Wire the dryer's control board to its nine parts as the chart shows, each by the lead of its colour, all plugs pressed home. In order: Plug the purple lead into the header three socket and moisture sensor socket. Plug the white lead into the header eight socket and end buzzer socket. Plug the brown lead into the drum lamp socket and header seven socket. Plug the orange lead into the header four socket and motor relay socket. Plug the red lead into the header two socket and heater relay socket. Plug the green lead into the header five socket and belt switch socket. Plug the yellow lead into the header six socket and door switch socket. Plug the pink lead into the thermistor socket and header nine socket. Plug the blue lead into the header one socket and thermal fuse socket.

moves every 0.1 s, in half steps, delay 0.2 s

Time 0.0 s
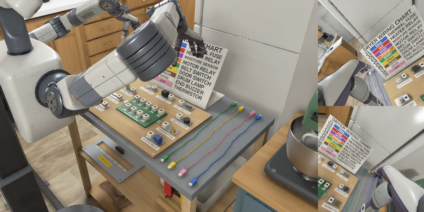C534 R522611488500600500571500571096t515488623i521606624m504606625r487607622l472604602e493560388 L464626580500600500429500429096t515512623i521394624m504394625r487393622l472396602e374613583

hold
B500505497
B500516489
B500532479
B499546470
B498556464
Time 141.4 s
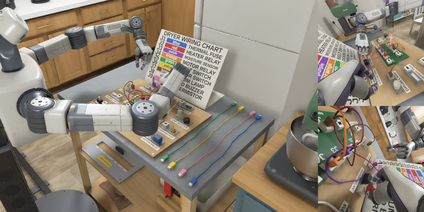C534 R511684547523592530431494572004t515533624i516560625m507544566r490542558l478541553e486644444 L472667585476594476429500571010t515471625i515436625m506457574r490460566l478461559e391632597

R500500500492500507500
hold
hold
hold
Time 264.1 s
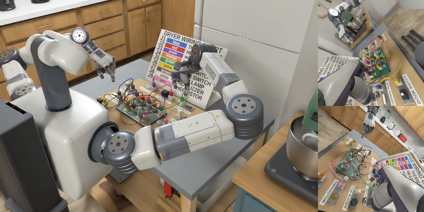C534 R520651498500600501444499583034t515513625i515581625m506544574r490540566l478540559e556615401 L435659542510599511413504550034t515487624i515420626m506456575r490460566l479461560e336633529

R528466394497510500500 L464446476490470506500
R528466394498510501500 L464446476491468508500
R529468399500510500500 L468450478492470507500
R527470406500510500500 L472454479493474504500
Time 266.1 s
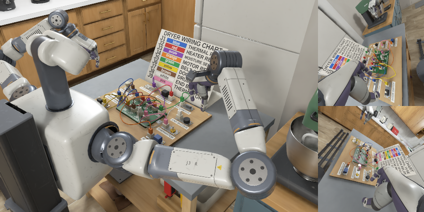C534 R532638455501600500457500590034t515513625i515581625m506544574r490540566l478540559e553625362 L421638532499600500400499509034t515487624i515420626m506456575r490460566l479461560e328629523

done
